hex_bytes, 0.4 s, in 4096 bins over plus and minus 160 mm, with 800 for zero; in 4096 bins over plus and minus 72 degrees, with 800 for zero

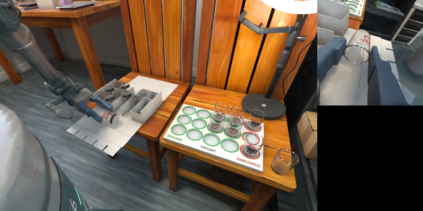R -260 433 488, 78 37 -51, -54 0 -84, 48. Base. Camera 901, -4 62 78, 100 7 0

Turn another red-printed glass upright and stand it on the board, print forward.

BB17AE82E6BB6FC77985E8008007FF
